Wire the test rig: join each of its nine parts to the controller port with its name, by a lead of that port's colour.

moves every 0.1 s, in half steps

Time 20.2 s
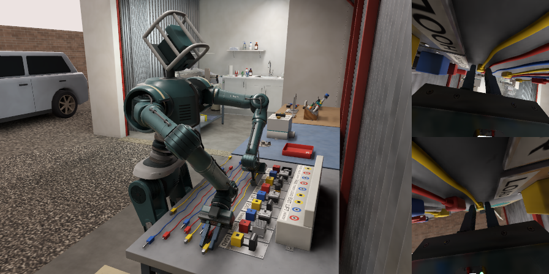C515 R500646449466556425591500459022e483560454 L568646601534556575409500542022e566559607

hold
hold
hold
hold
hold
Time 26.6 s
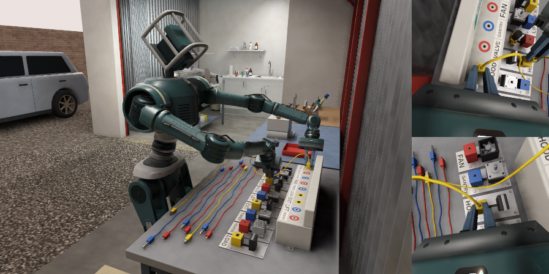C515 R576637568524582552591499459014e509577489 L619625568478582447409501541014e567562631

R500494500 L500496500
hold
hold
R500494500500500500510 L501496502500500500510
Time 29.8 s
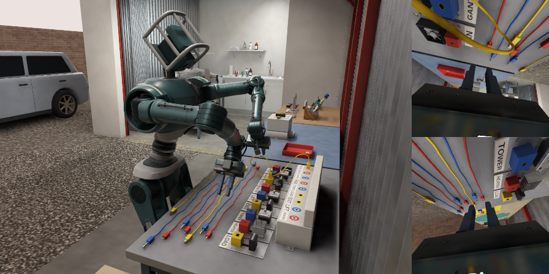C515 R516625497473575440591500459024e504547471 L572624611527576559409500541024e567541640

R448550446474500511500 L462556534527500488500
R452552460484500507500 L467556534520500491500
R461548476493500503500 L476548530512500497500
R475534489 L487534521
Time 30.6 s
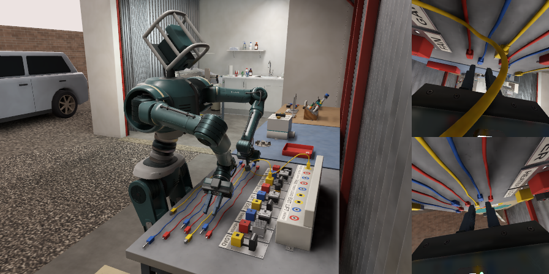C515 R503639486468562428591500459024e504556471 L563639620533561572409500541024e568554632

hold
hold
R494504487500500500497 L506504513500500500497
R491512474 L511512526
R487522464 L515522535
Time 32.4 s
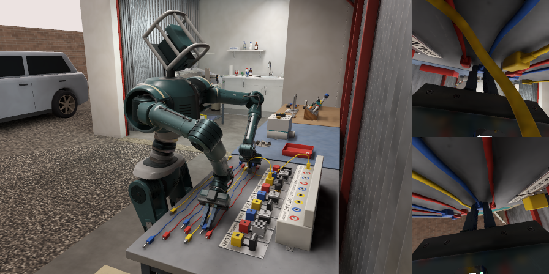C515 R500646477468562428591500459014e500559467 L568647630532561572409500541014e566560642

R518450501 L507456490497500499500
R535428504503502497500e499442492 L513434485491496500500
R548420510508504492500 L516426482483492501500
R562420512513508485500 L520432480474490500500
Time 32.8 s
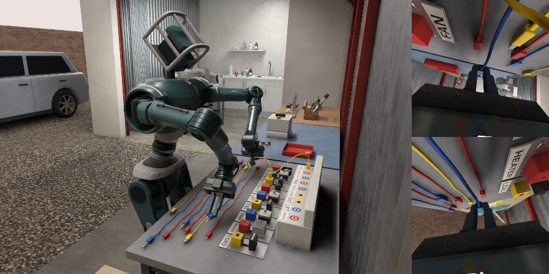C515 R506633478469565430591498458015e499549465 L570635627530566568408502539015e565552648

R570428515518510481500 L521444482470490500500
R574440520523512477500 L522454481467488499500e474460555
R577448521524514476500 L524458481467488499500e472468551
R579456522524514474500 L526462480468488501500
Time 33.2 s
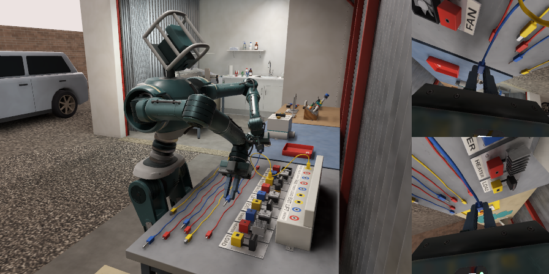C515 R522619482474579444586491449014e495538462 L575624622525581553405510529014e559543660

R580460524524512474500 L527464482468488501500
R581460526524512474500 L531464480468488501500
R583462525524514474500 L532464479468488501500
R582468527524514474500e505490507 L534466478467488499500
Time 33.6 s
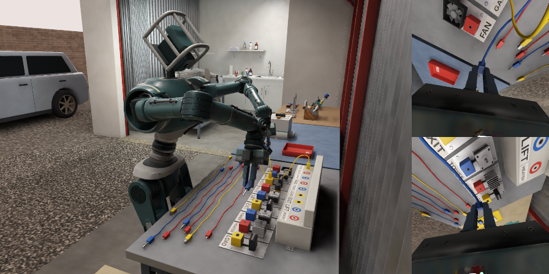C515 R539611487486591461578485439014e494536462 L581616618520592535403514517014e554542669

R582470532526512474500e508494508 L534468478467488499500
R581470536526512474500e511498510 L534470478468488501500
R580472539524512476500 L533470477468486501500
R580474543524512474500 L532470473467486499500
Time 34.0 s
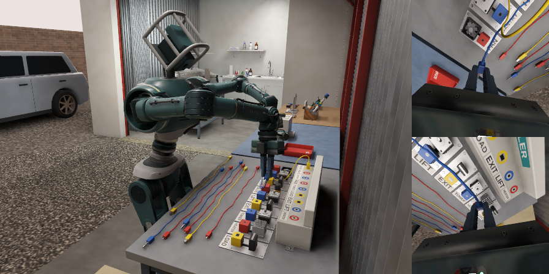C515 R557604494501598478568484429014e496535464 L588609613517598514401516504014e550541674

R577478547524514474500 L530472469467488499500
R575480552526514474500 L526474465468488501500
R573482557526514474500e519508518 L522478460468488501500
R570484561526514474500e520508520 L511486456467488499500
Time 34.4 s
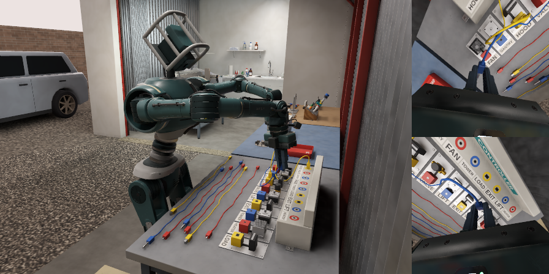C515 R573600504518598495558485420014e500537468 L594604606516598492402515491014e548542676

R569486564526512474500e520514520 L500496454467488499500
R564490566524512474500e520518522 L483506457468488501500
R564492570524514474500e522516525 L475514458468488501500
R560496572524514474500 L472520462467488499500
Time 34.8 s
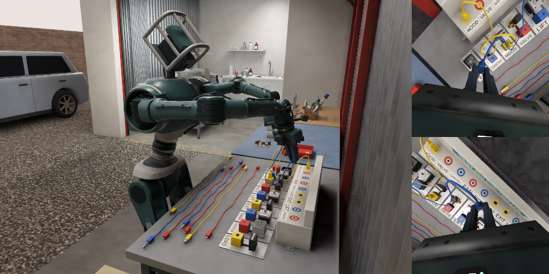C515 R588598518536593509547490412014e505540473 L591605596517594470403511479014e545544679

R560500572526512474500 L471526465467488499500
R561510574524512474500 L474534470468488501500
R563522573521512478500 L477542473468488501500
R556542567517508484500e531536550 L481556478472490501500
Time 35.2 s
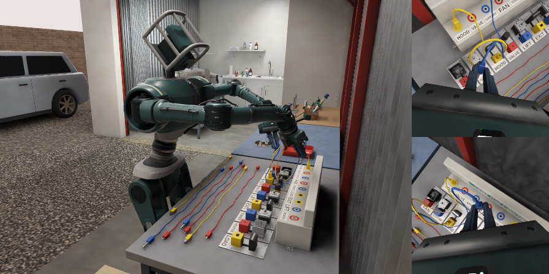C515 R601600534553582520538498407014e511547480 L585612590520584450405504468014e541548683

R543558553510506489500 L486566482478492501500
R524564531 L492566491487496499500
R508558509 L497552497
R501534497 L500530500500500500500e511500491
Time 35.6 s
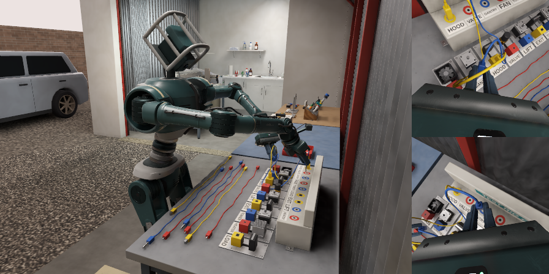C515 R607610541558579522535500406014e514555488 L583623587522579442406500465014e542552683

R499512498 L499514498
hold
R498502501
hold
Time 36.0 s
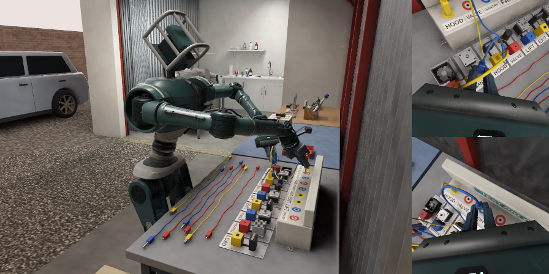C515 R607614541558579522535500406014e514556488 L583626587522579442407500464014e543552682

hold
hold
L501502502495500498500
L501502502487500495500
L501502502479500492500
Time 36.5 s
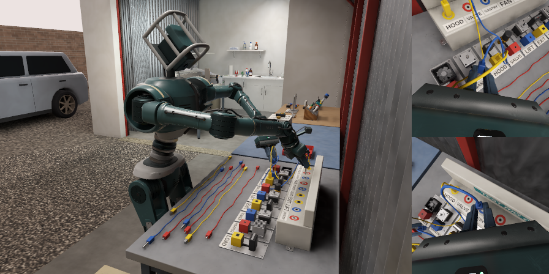C515 R607614541558579522535500406014e514556488 L583627587523576439407500465014e542552683

L501502502474500490500
L501502502474500490500
L498502501476500491500
L499502498481500491500
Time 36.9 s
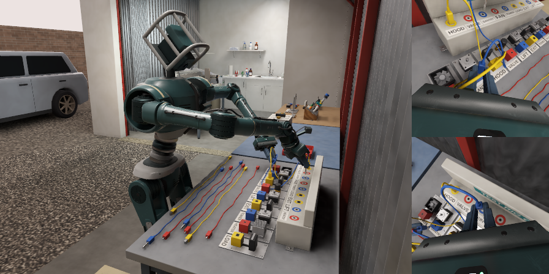C515 R607614541558579522535500406014e514556488 L583627587528562426406500465014e538553685

L501502497486500493500
L503502501489502496500
Re500502500 L502500504489502496500e475534513
L499502503488504499500
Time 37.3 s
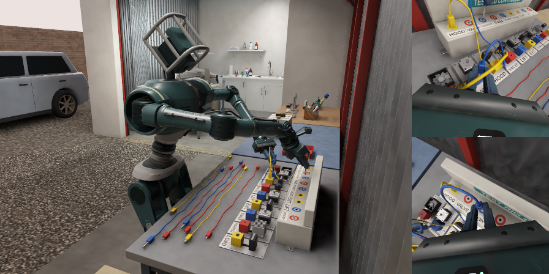C515 R607614541558579522535500406014e514557488 L583628587530555422407500464014e536557687

L500498500487502495500
L501502502486502493500
L503500501486500493500e465546511
L503498501483500492500
